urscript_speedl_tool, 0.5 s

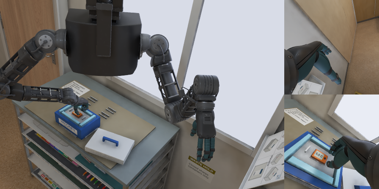R -267 1131 1260, -1 100 1, 58 -1 81, 28, tips 15 24 124, 24 67 125, 6 67 125, -10 40 66. L 272 705 651, 0 100 0, -9 0 100, 96, tips 15 12 123, 21 -106 124, 4 -106 125, -13 -107 122. Base. Camera 1270, 6 60 79, 99 -11 0

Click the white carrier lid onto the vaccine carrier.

speedl(in_tool([-0.253, -0.015, -0.006, 0.01, 0.00, -0.27]), a=5) # right
rq_move(214) # right
set_thumb([0.000, 0.014, -0.002]) # right
set_index([-0.001, -0.007, -0.002]) # right
set_middle([0.000, -0.008, -0.002]) # right
set_ring([0.000, -0.001, -0.003]) # right
speedl(in_tool([0.000, 0.000, 0.000, 0.00, 0.00, 0.00]), a=5) # left
rq_move(0) # left
set_thumb([0.000, 0.000, 0.000]) # left
set_index([0.000, 0.000, 0.000]) # left
set_middle([0.000, 0.000, 0.000]) # left
set_ring([0.000, 0.000, 0.000]) # left
set_base([0.000, 0.000, 0.000])
